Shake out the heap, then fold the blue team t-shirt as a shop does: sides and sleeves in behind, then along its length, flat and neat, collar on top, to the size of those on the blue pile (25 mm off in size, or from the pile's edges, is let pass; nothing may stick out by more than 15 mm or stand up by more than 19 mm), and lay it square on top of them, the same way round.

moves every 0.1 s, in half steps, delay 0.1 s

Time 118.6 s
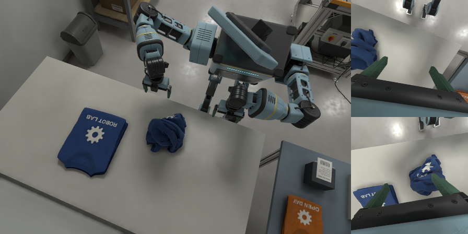C565 R485729389500600499596500473110e470676465 L571736358500600499596500473110e646697347

hold
B500498499
B500494498
B499488496
B499481493
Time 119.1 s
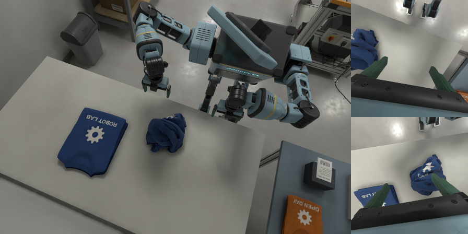C565 R484729390500600499596500472110e469676466 L570736359500600499596500473110e645697347

B499475491
B498471489
B498468488
B498466487
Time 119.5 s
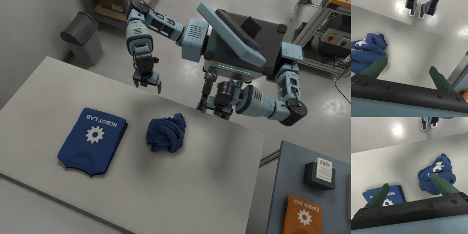C565 R471730397500600499595500470110e460676473 L556736364500600499595500470110e632697349

B498465487
B498466488
B498467488
B498469489
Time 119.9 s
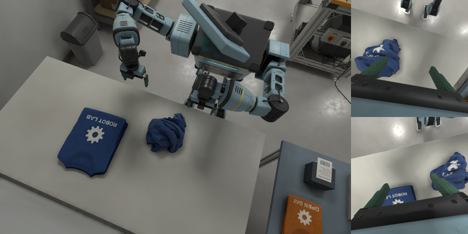C565 R455730408500600499594499466110e446676484 L538736371500600499594500467110e614697353

B498473490
B499478492
B499484494
B499490496
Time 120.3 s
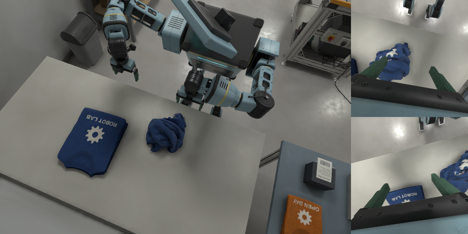C565 R442730416500600499593499463110e436676493 L525736377500600499593500464110e599697357

hold
hold
hold
hold
